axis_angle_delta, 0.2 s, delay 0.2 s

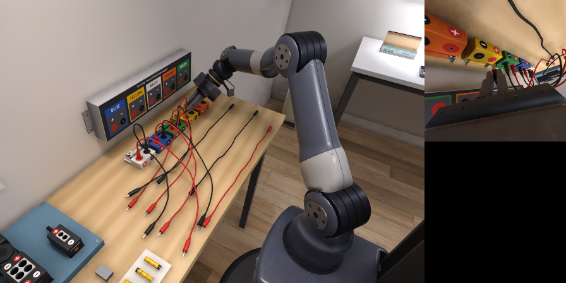R 605 -192 74, 39 58 -71, -83 56 0, 10. Base. Camera 146 486 625, 35 -67 -66, -86 -51 7

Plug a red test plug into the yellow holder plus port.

position: 0.1 0.0 -0.3; rotation: -0.96 0.25 0.15 0.1; gripper: 0.0
base: 0.0 0.0 0.0
